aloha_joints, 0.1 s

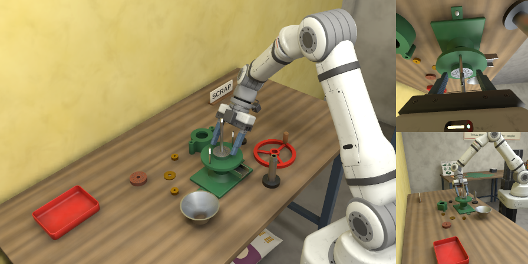R joints 93 34 103 36 64 46, 155 -490 937, 54 20 -82, -34 94 1, 68. Torso joints 481. Base. Camera 644 321 1709, -35 -72 -60, -88 46 -3
[1.617, 0.590, 1.794, 0.629, 1.118, 0.795, 0.62, 0.481, 0.000, 0.000, 0.000]

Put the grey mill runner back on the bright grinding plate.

[1.663, 0.547, 1.754, 0.588, 1.204, 0.817, 0.62, 0.481, 0.000, 0.000, 0.000]
